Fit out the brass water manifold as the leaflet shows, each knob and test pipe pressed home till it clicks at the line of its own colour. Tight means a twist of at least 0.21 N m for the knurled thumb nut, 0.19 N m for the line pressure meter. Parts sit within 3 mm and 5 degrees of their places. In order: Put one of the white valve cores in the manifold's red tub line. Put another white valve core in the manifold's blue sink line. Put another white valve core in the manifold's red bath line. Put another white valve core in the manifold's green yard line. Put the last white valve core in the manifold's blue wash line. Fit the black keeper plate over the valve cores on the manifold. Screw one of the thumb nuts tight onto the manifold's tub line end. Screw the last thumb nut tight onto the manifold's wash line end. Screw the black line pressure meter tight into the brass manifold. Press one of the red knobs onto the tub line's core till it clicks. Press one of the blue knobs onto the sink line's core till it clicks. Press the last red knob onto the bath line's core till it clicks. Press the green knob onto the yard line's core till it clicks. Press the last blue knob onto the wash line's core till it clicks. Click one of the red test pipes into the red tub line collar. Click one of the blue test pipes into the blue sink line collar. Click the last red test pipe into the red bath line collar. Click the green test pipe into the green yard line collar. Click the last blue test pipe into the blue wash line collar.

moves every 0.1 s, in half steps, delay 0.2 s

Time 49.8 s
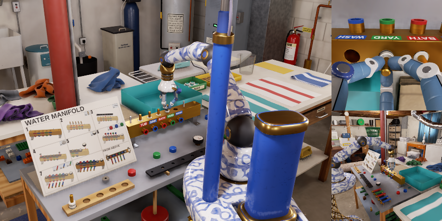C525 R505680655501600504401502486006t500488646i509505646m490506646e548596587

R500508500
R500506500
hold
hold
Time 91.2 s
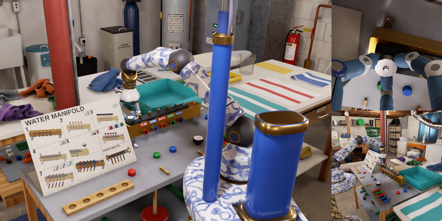C525 R461680622501600500593500536023t500480647i516510646m483509646e515596565

R500500500
hold
hold
hold
hold
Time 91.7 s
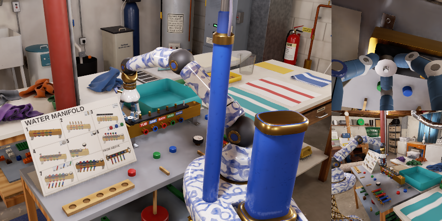C525 R461680622500600500593500536023t500480647i516510646m483509646e515596565

hold
R499500502500524500500i488490493
R499500502500550500500
R500500500500576500500t500513494i489490493m513489492
R500500500500598500500
R500500500500608500500i489491494
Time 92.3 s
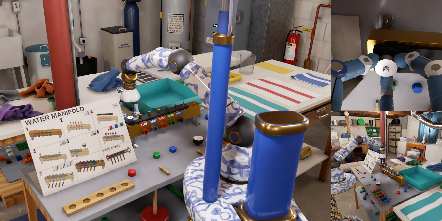C525 R461680622500600499599500513023t500480647i517510646m483510646e515596565

R499500502501602498500
R499500502501564498500t500512495m512489493
R499500502500524500500
hold
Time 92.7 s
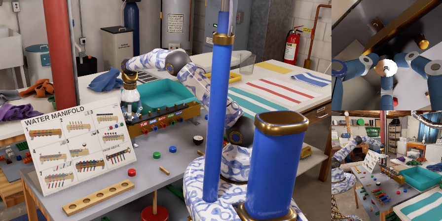C525 R461680621500600499583500444023t500480647i517510646m484510646e512596562

R501500503500500500500
Rt500509496i492494496m509492495
R502502501t500503499i497498499m503497499
R502500501501498498500t500499500i501500500m499500500
R503500499501496498500t500499500i501500500m499500500
R506500499501492498500t500499500i502501500m499501500
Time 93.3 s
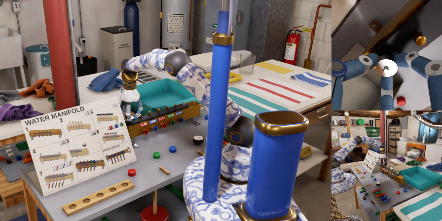C525 R461680621500600499580500440024t500480647i517510646m483510647e511596561

R508498495500490500500t500498500i502501500m498501500
R508496495500490500500t500495500i505503500m495503500
R508496495500492500500t500490499i510506500m490506500
R507498497500492500500t500484498i513508500m487508500
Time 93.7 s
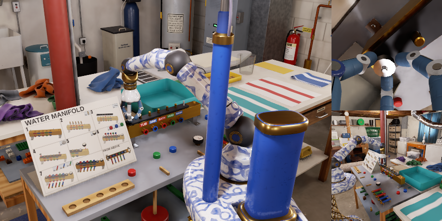C525 R462680621501600500582500443028t500477647i519511646m482511647e512596561

R507496497500492500500t500482498i514508500m485508500
R507496497500492500500t500490500
R507496497500492500500t500498500
R507498497500490500500t500501501
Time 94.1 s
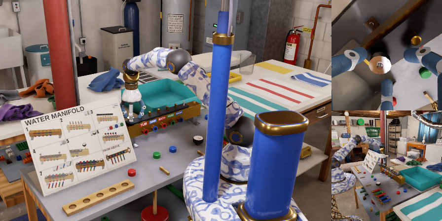C525 R463680620500600500586500449060t500459646i532518646m469518647e513594560

R506498499500490500500
R506496499500492500500
R506496499500492500500
R506496502500492500500
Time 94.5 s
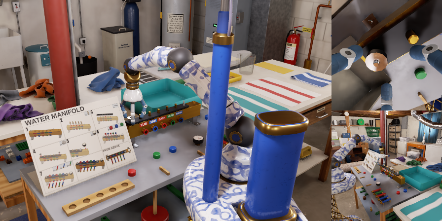C525 R464679620500600500589500454070t500456646i537521646m463521647e514593560

R517498506
R531500511
R535500508
R535500501t500503499
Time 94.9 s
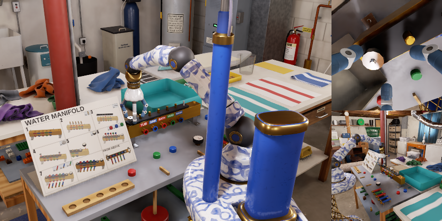C525 R466679620500600500591500459070t500456647i537521646m463521647e515591560

R533500490
R527500480t500506499
R515498469t500507499
R502500463t500506500
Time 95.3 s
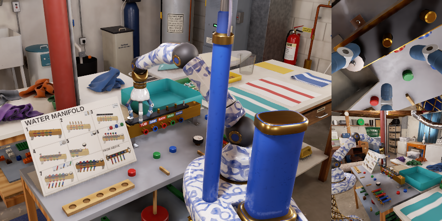C525 R473679621500600501591500459072t500453647i537521646m463521647e519588559

R487500465
R477502473t500499501
R473500487t500497500
R469500497t500494501
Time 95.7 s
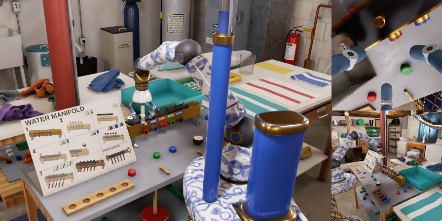C525 R474679615500600501591500459067t500461646i537521646m463521647e520584555

R469502508t500491501
R473502523t500489502
R486502534t500488502
R498504539t500489502
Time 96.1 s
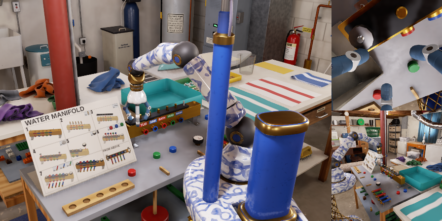C525 R469679613500600500591500460064t500465645i537521646m463521647e517586555

R512504534
R521502526
R527500513t500504499
R531500503t500506499
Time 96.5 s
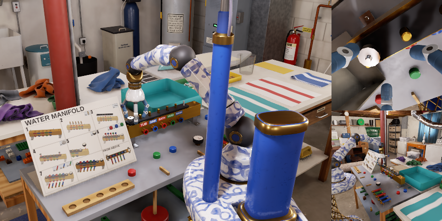C525 R467679619500600500591500459073t500452647i537521646m463521647e516590559

R530500491t500507499
R526500479t500507499
R515498469t500507499
R502500463t500506499
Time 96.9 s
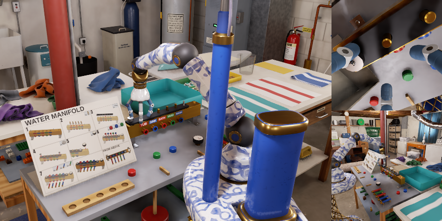C525 R473679621500600501591500459073t500452647i537521646m463521647e519588559

R487500465
R480502473t500500501
R487500487t500498501
Rt500495501
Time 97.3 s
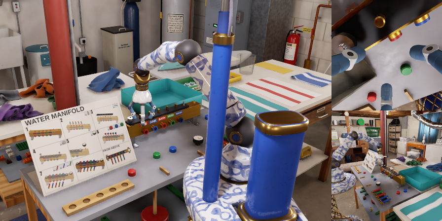C525 R474679615500600501591500459067t500461646i537521646m463521647e520584555

R497500498t500494501
Rt500493501
R497500501t500492501
R492500502t500491501
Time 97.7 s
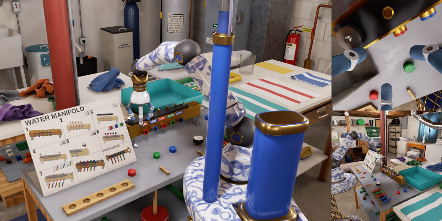C525 R473679613500600500591500459066t500462646i537521646m463521647e519584554

R479500503t500491501
R470500507t500489501
R469502518
R479504529t500488501
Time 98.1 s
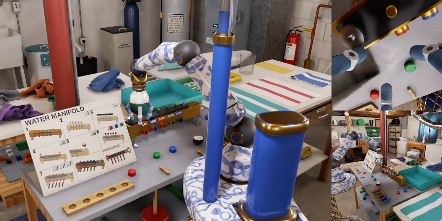C525 R472679613500600500591500459066t500463646i537521646m463521647e519585554

R492504535t500491501
R504502534t500496501
R515500529t500503500
R523500520t500507499
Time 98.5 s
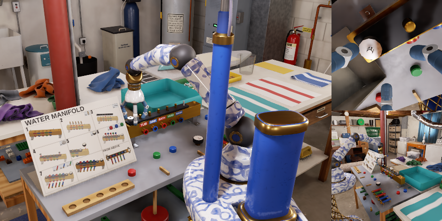C525 R467679617500600500591500460074t500450647i537521646m463521647e516590558

R530500510t500507499
R530500498
R529498485t500506500
R522500474t500507500
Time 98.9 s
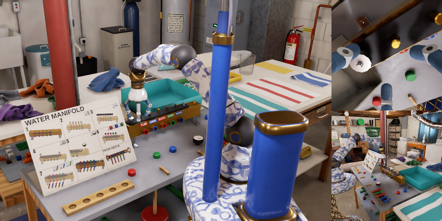C525 R471679622500600500591500459073t500452647i537521646m463521647e517590560

R511500464t500508499
R496500462
R483500468
R477500480t500498500
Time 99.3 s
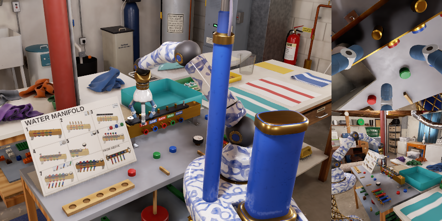C525 R476679619500600501591500458070t500457647i537521646m463521647e520585557

R470500490t500496501
R467502500t500493501
R470502514t500490502
R479502529t500488502
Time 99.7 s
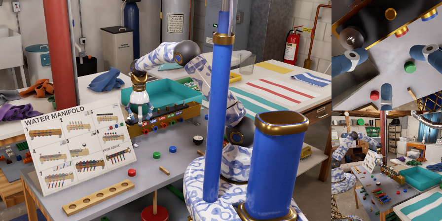C525 R472679613500600501591500459064t500465645i537521646m463521647e519585554

R491504537t500489502
R503504535t500492501
R517504530
R525500521t500502500
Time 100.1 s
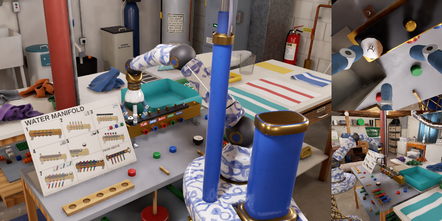C525 R466679617500600500592500460071t500455647i537521646m463521647e516589557

R530500510t500505500
R530500498t500506500
R529498485t500506499
R522498474t500507499
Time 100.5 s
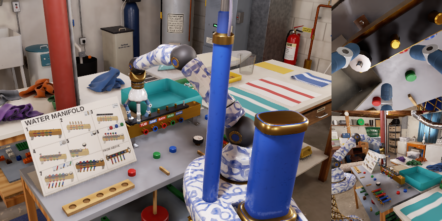C525 R471679622500600500591500459073t500452647i537521646m463521647e517590560

R510498466t500508499
R495500463
R483502468
R476502478t500498500
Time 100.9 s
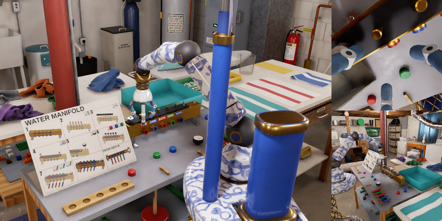C525 R476679619500600501591500458069t500457646i537521646m463521647e520585557

R470500490t500496500
R467500503t500494501
R469502515t500491502
R477502528t500488502
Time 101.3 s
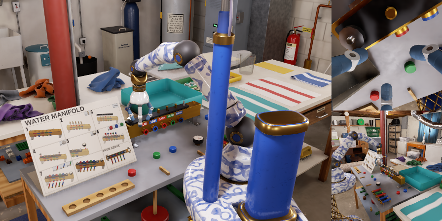C525 R472679613500600501591500459065t500464645i537521646m463521647e518585554

R493502536t500488502
R505504537t500491501
R515504531t500496501
R519500522
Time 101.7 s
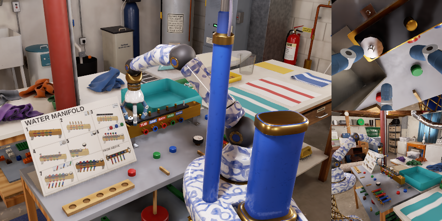C525 R466679616500600500592500460069t500458646i537521646m463521647e516589557

Rt500504500
R503500502t500506499
hold
Rt500505499
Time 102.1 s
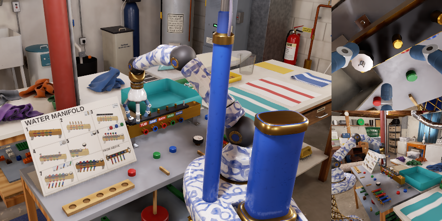C525 R469679621500600500591500459074t500451647i537521646m463521647e516591560

R504500500
R508500498t500505500
R511500498t500505500
R512500496t500505500
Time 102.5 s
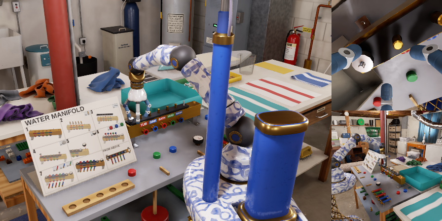C525 R469680622500600500591500459071t500455646i537521646m463521647e516591560

R515502495t500506499
R513502494t500507499
R513500491t500508499
R510500488
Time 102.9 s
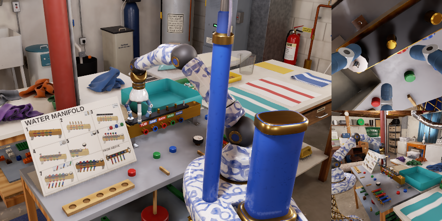C525 R472680622500600501591500459072t500454647i537521646m463521647e517589559

R510500488t500506499
R508498488
R504498486
R503500485t500500501
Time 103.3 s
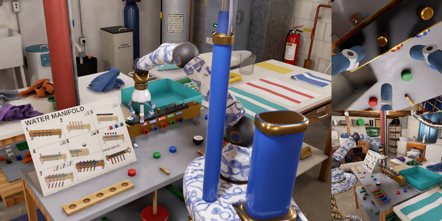C525 R474680621500600501591500458068t500459646i537521646m463521647e519587558

R500500486t500498501
R500500486t500497501
R497500486t500495500
R494500487t500495500
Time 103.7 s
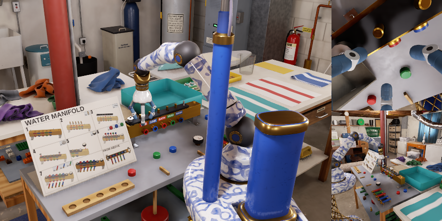C525 R475680618500600501591500458066t500463646i537521646m463521647e519586557

R491500487t500494500
R490498486t500494501
R489498488t500493501
R487500491t500492501
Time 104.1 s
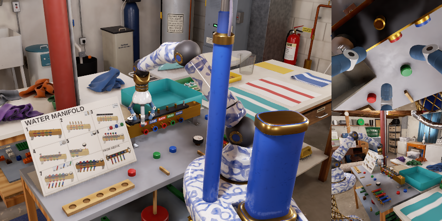C525 R475680616500600500591500459067t500461646i537521646m463521647e519585555

R484500495t500492501
R483500494t500490501
R482500495
R481500500t500487502
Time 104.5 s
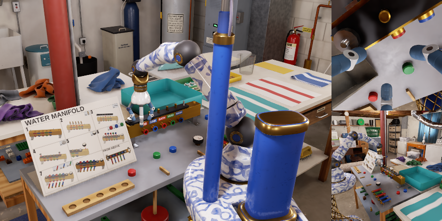C525 R474680614501600500591500459066t500462646i537521646m463521647e519585555

R482500505t500486502
R486500510t500485502
R487500513t500486501
R490500512t500489500
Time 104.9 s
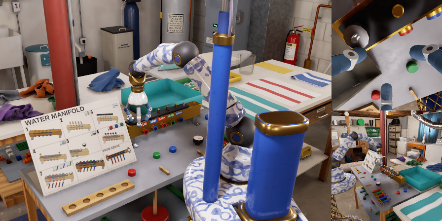C525 R471680612501600500591499459066t500462646i537521646m463521647e518586554

R493500515t500494500
R496500514t500499500
R495500511t500504500
R494500510t500506500
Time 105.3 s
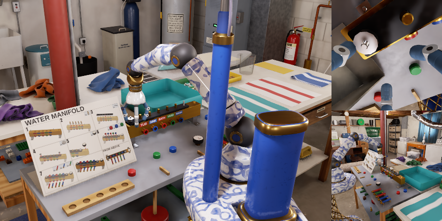C525 R468680614500600500592500460076t500447647i537521646m463521647e516588556

R498500511t500507499
R501500513t500507499
R504498512t500507499
R503498514t500507499
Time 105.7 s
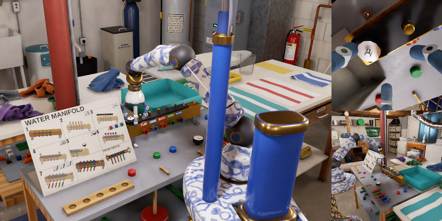C525 R467680617500600500591500459074t500450647i537521646m463521647e515590557

R506498513t500507500
R510500511t500508500
R513500509
R515500507t500508499
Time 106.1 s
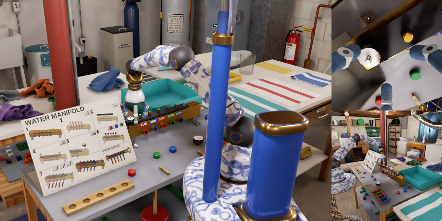C525 R467680619500600500591500459072t500454647i537521646m463521647e515591559

R513500506t500509499
R515500503
R516500498t500509499
R517500496t500509498
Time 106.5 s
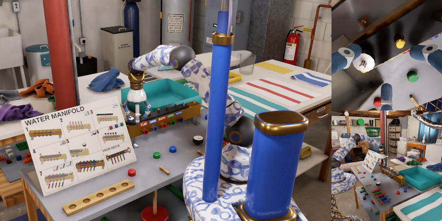C525 R469680621500600501591500459071t500454647i537521646m463521647e516591560

R515498495t500510498
R514498493
R511498490
R508500488
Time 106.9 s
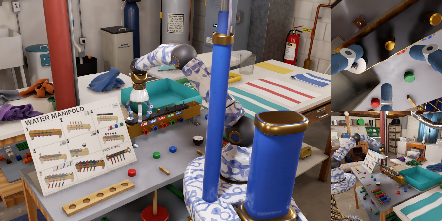C525 R472680622500600501591500458069t500458646i537521646m463521647e517589559

R508500488t500501500
R508500488t500499501
R506500487t500497501
R501500487t500496501
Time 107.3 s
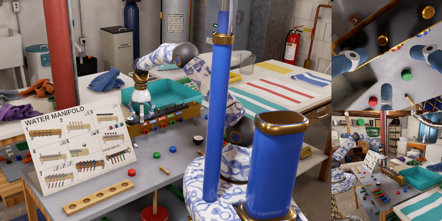C525 R474680620500600501591500458065t500464645i537521646m463521647e519587558

R501500484t500496501
R499500483t500495501
R495500485t500494501
R493500486t500494500
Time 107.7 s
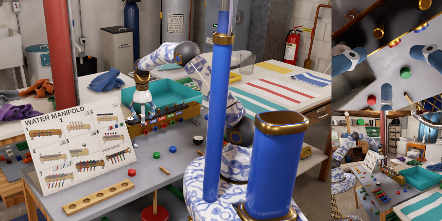C525 R475680618500600501591500458066t500462646i537521646m463521647e519586557

R491500487t500493500
R490500489t500492500
R489500491t500492501
R487500491t500491501
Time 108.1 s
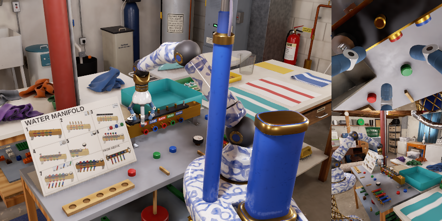C525 R475680615500600500591500459067t500461646i537521646m463521647e519585555

R484500492
R481500493t500489502
R480500494t500488502
R481500500t500486502
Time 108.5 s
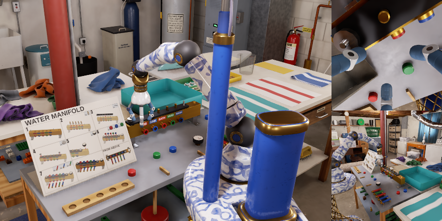C525 R474680614501600500591500458067t500461646i537521646m463521647e519585555

R482500505t500484502
R483500508t500483502
R482500510t500481502
R481500514t500479502
